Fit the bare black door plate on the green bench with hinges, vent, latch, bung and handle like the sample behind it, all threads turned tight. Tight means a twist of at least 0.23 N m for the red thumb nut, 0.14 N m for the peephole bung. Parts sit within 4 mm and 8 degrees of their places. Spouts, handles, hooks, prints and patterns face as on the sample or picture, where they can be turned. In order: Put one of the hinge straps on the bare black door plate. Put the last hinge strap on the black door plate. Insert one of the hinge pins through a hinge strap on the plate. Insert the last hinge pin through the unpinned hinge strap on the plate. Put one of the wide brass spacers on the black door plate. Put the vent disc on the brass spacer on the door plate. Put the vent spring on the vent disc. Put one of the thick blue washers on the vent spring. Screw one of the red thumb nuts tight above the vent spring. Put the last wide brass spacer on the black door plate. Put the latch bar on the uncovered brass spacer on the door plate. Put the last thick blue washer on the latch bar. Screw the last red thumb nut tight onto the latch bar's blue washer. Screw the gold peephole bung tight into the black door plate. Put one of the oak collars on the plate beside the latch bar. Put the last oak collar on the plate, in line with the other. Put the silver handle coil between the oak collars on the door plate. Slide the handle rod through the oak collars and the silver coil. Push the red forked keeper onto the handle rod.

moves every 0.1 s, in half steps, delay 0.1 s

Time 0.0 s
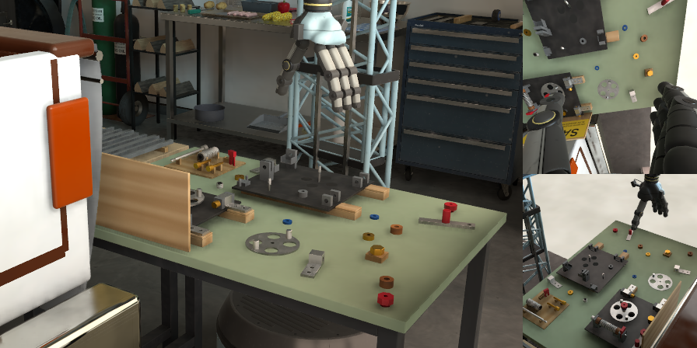C519 R531592648500600500571500430152t500408676i530590678m500590678r470590678e521418698

hold
B499500498
B498500491
B496500482
B494500472
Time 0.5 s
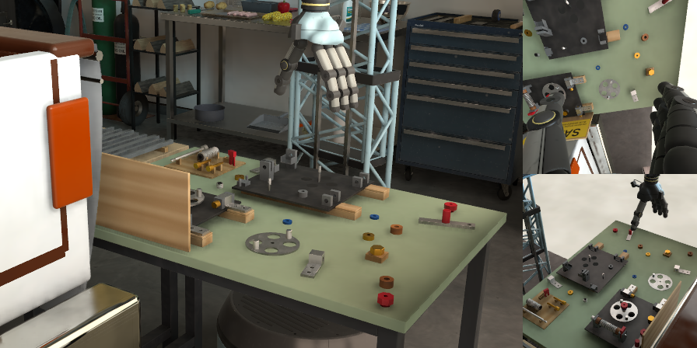C519 R526592649500600500569500427152t500408676i530590678m500590678r470590678e519418700

R496500502 B492500464
B491500456
B489501449
B487501442
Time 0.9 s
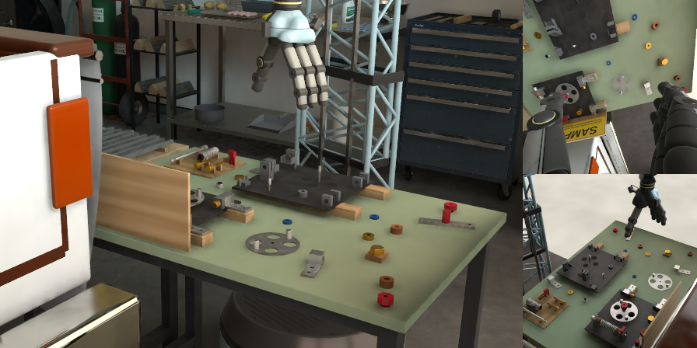C519 R510592656500600500559500420152t500408676i530590678m500590678r470590678e508418707

R498498502 B486501437
B485501433
B484501429
B484501426
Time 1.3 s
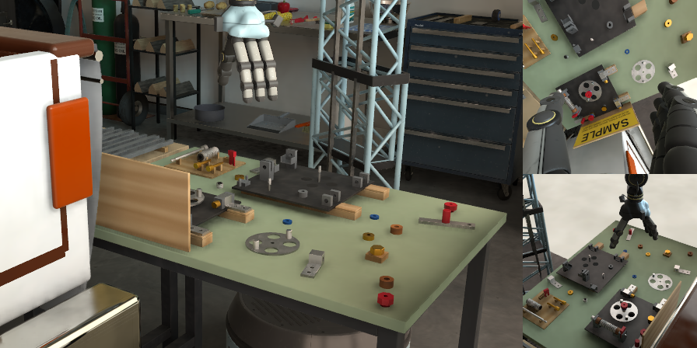C519 R485592671500600500542500409152t500408676i530590678m500590678r470590678e493418722

B483501424
B483501423
B483501424
B484501426
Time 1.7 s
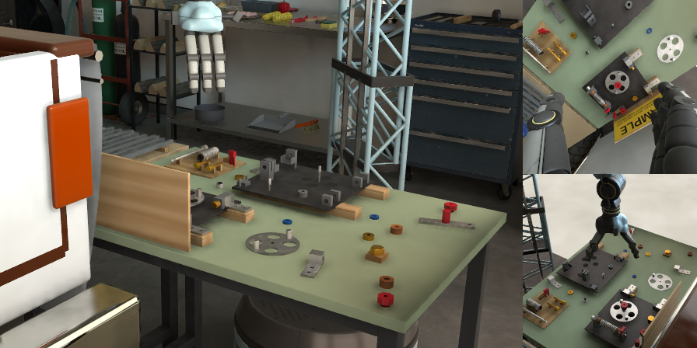C519 R461592694500600500520500402152t500408676i530590678m500590678r470590678e480418741

B484501429
B485501433
B486501438
B488501443
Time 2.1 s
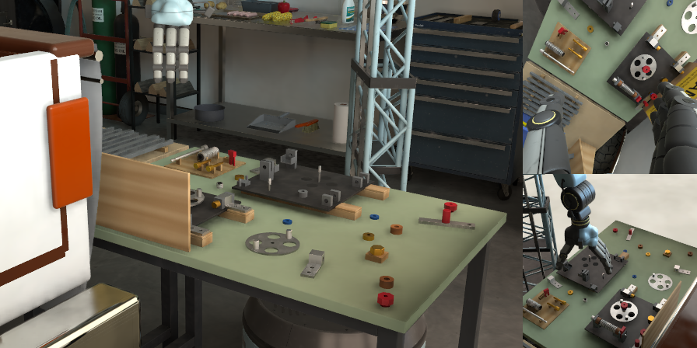C519 R444592719500600500499500400152t500408676i530590678m500590678r470590678e473418761

B489501450
B491501458
R502500498 B492501466
B494501474
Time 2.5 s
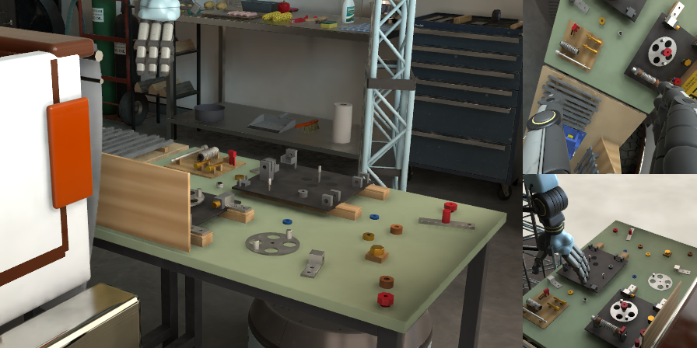C519 R437592736500600500486500401152t500408676i530590678m500590678r470590678e471418774

B496501483
R500500498 B498500492
B498500501
B496500511
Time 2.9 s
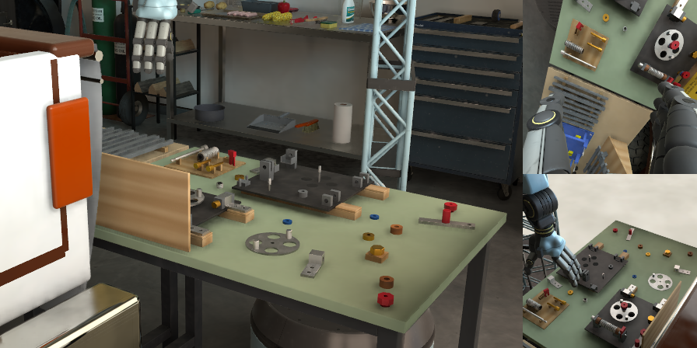C519 R436592740500600500483500401152t500408676i530590678m500590678r470590678e471418777

B492500522
R504498498 B488500532
B484500542
B481500551
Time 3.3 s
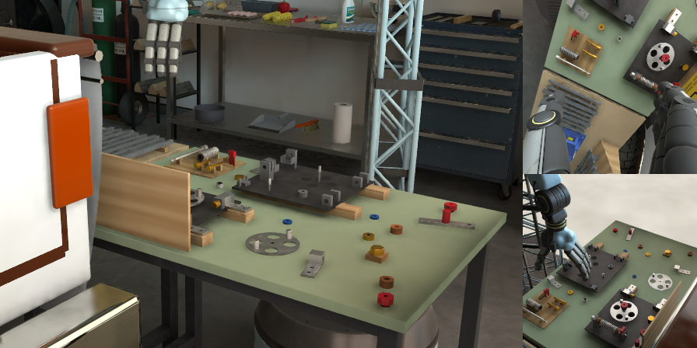C519 R448592727500600500491500400152t500408676i530590678m500590678r470590678e480418767

R502500498 B478499558
B475499565
B473499570
B471498574
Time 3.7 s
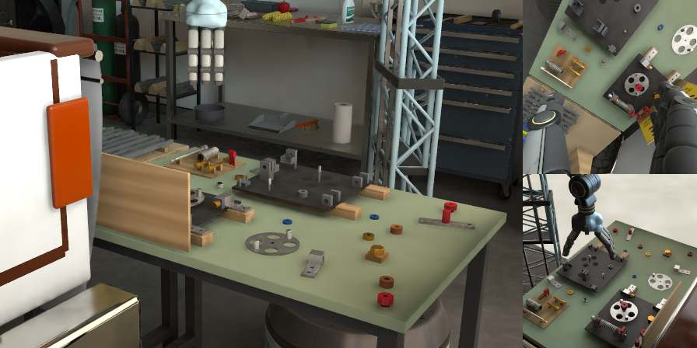C519 R477592704500600500510500400152t500408676i530590678m500590678r470590678e501418749

R502498500 B470498578
B470498578
B470498577
B471498575
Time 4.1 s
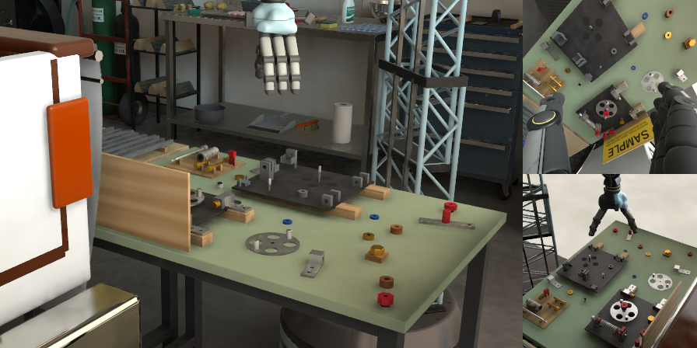C519 R519592683500600500532500405152t500408676i530590678m500590678r470590678e532418733

B472498571
B474498567
R498500502 B477498560
B480499552
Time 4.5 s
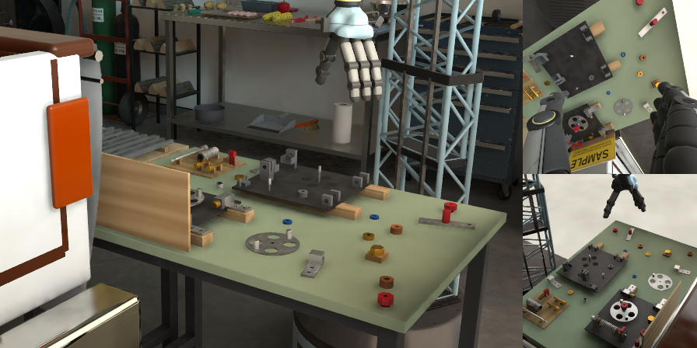C519 R558592674500600500551500414152t500408676i530590678m500590678r470590678e561418725

R496500502 B482499543
B486499535
B490499525
R496500500 B494499514
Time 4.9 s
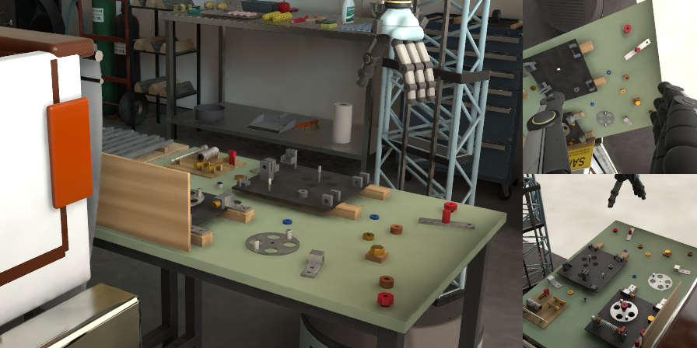C519 R580592672500600500560500420152t500408676i530590678m500590678r470590678e578418723

hold
hold
R498500500
hold
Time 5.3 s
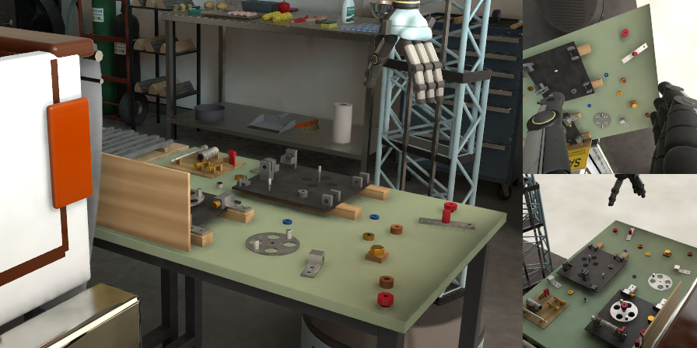C519 R581592672500600500561500420152t500408676i530590678m500590678r470590678e578418723

hold
Ri500501500r500501500 B500500500
Ri500508497r500508497
Ri500517491r500517491
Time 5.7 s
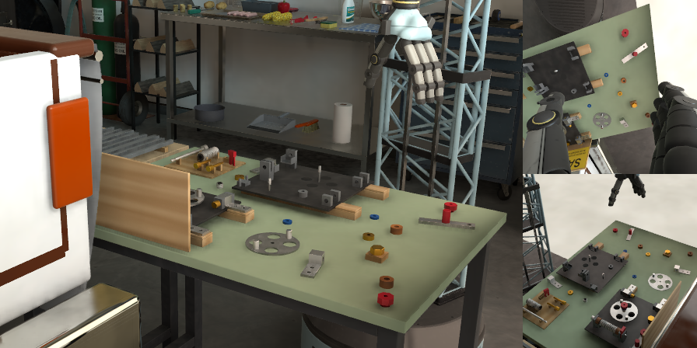C519 R581592672500600500561500420152t500408676i530592678m500590678r470592678e578418723

Ri500528483r500528483
hold
Ri500518487r500518487
hold
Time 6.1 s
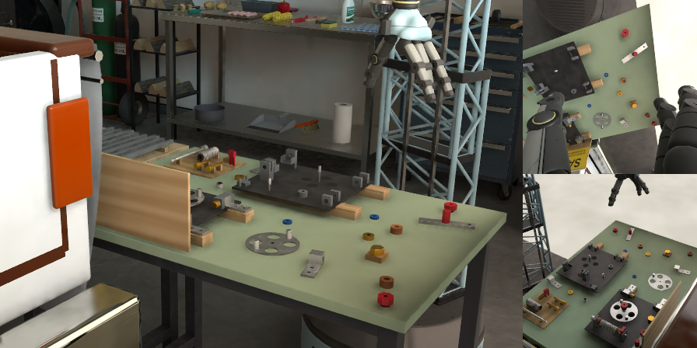C519 R581592672500600500561500420152t500407676i530620661m500590678r470620661e578418723

Ri500505496r500505496
hold
R496496506500502500500t500503500m500498500
R486486518500508500500t500506500m500494500
R475476535500516500500t500509500m500491500
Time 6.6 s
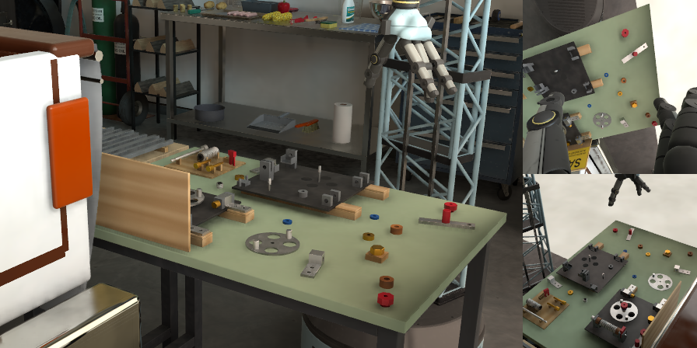C519 R581591673500600500559500420152t500409676i530624658m500589678r470624658e578417725

R461468555500524500500t500510500m500490500
R450468567500530500500t500510499m500490499
R444472575500532500500t500509499m500490499
R442478579500534500500t500507500m500490500
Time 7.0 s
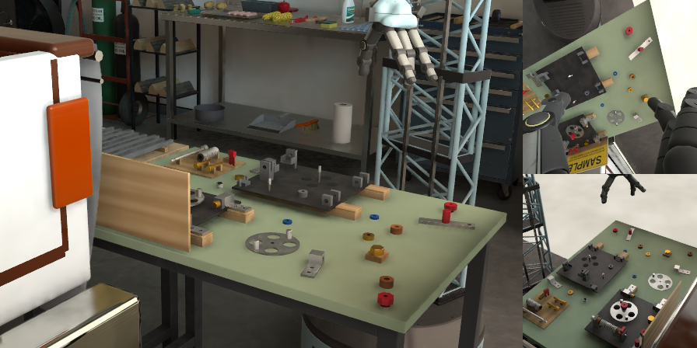C519 R571585685500600500543500410131t500421676i530624658m500576678r470624658e574408734

R442484579502534500500t500506500m500490500
R440486579502532500500t500506500m500489500
R440490581502532500500t500507500m500488500
R440490581500534500500t500508500m500488500
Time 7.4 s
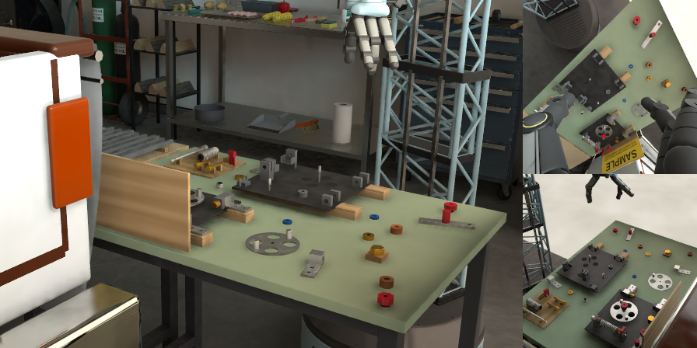C519 R558581702500600500519500402111t500428676i530624658m500563678r470624658e568402743

R442492581500534500500t500508499m500488500
R442494581502532500500t500509500m500489500
R442496581502532500500t500509500m500489500
R440496579500532500500t500509500m500489500
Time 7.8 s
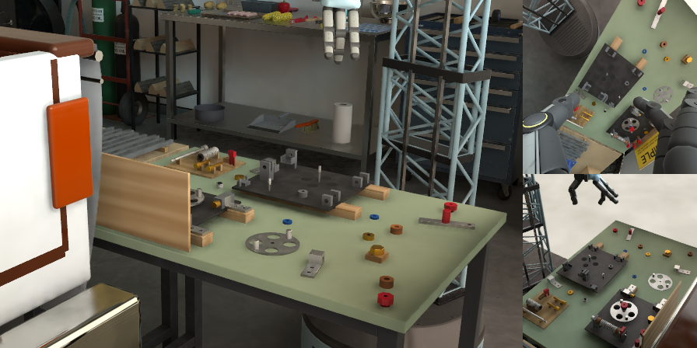C519 R545580720500600500494500400089t500437676i530624658m500549678r470624658e560399752

R440496579500532500500t500509500m500488500
R440498581502534500500t500509500m500488500
R440502581502534500500t500509500m500488500
R442502579500532500500t500510500m500494500
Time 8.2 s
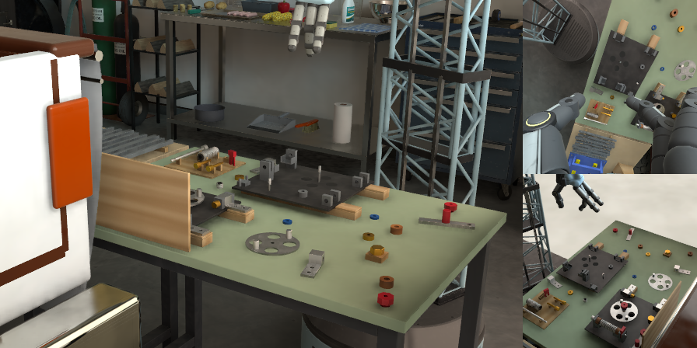C519 R532579737500600500468500405065t500447676i530624658m500535678r470624658e550398763

R442504581500532500500t500511500m500495500
R440504581502532500500t500512500m500496500
R442508577502532500500t500512500
R448510569500530502500t500512500
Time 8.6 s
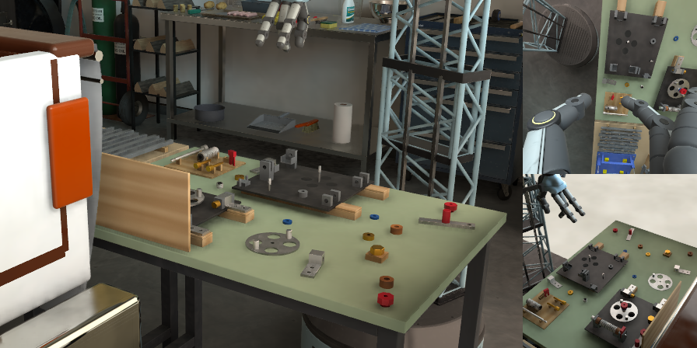C519 R519580755501600500446500416046t500459676i530624658m500529678r470624658e540399774

R459510557500524502500t500504499m500493499
R471508541502516500500t500501500m500499500
R486504520502508500500t500503500m500501500
Rt500503499m500499499
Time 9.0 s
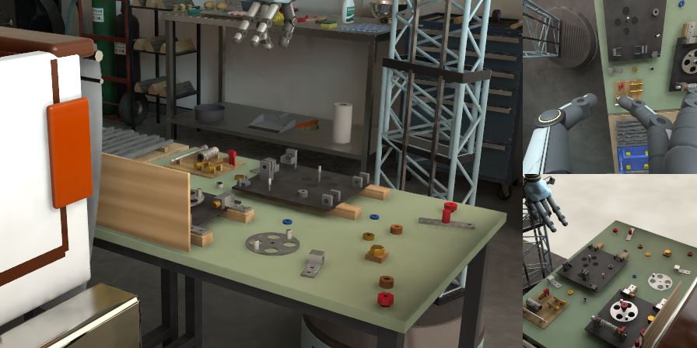C519 R510582766500600500433500425036t500465676i530624658m500525678r470624658e535400780

Rt500511497i500498502m500485495r500498502
Rt500502500i500501499m500502500r500501499
Rt500501501
R500506500
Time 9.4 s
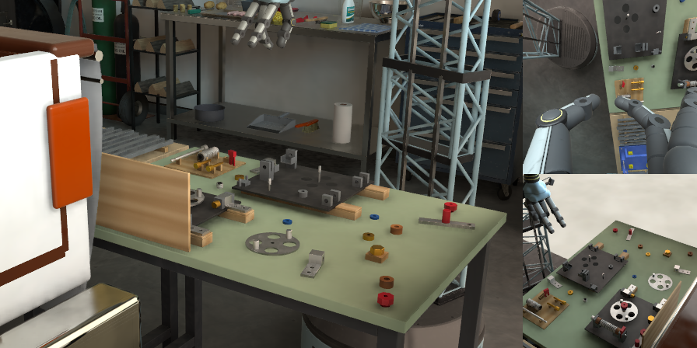C519 R510582766500600500433500426026t500471675i530623658m500520676r470623658e535400779

R500514500e500514502
R500522500m500501501e502522502
R500528500e504528502
R500534500e502534502
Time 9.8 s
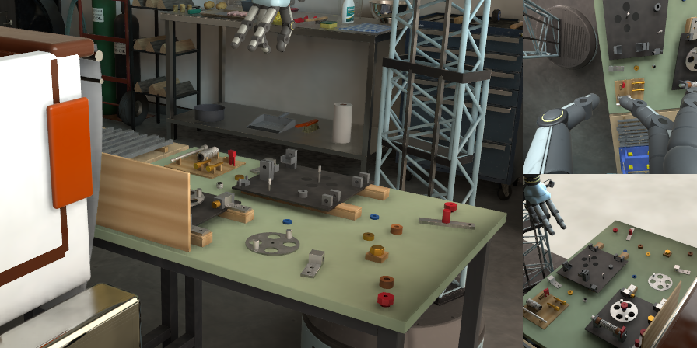C519 R510586766500600500433500426034t500470676i530623658m500527678r470623658e535405779

R500544500e498542500
R500550500e494548496
R500550500e494548496
R500546500e496544498
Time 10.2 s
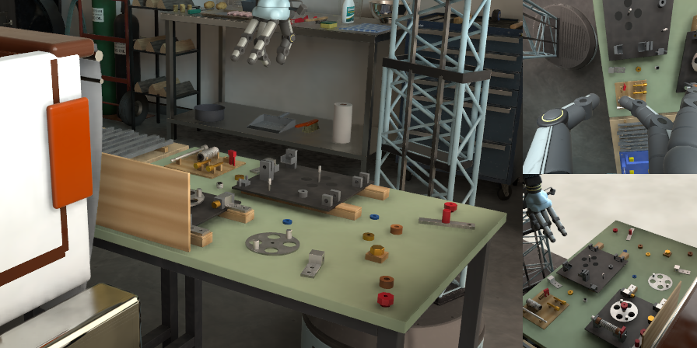C519 R510596766500600500433500426034t500470676i530623658m500527678r470623658e534415779

R500540500e500540500
R500540500e500540500
R500540500e500540500
R500538500e502538500
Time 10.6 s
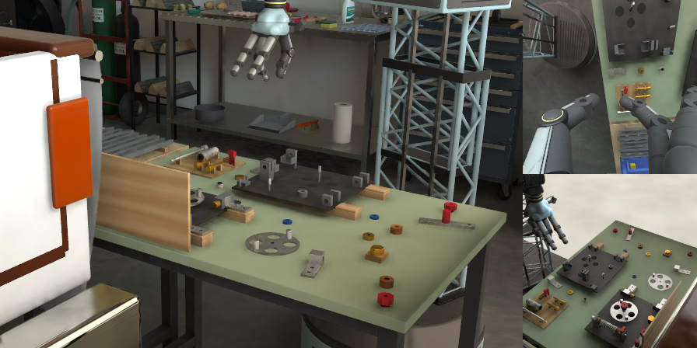C519 R510606766500600500433500426034t500470676i530623658m500527678r470623658e533424779

R500536500e502538502
R500540500e500540500
R500540500e500540500
R500538500e502538502
